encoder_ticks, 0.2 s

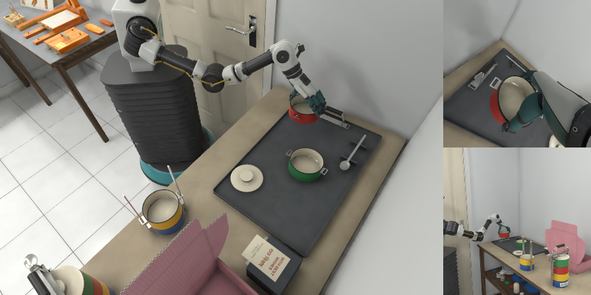R joints 65 12 63 -11 -88 27, 687 -401 914, 0 0 -100, 79 -62 0, 96, tips 16 -12 122, 21 116 117, 4 116 119, -13 113 118, -28 111 98. Torso joints 230. Base. Camera 419 -1189 1649, -6 63 -77, 100 -1 -9
2791,2189,2768,1924,1047,2353,96,16,-12,122,21,116,117,4,116,119,-13,113,118,-28,111,98,230,0,0,2048

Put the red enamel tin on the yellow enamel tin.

2844,2218,2789,1969,987,2284,96,15,13,125,20,103,121,4,107,121,-13,110,119,-28,111,98,230,0,0,2048
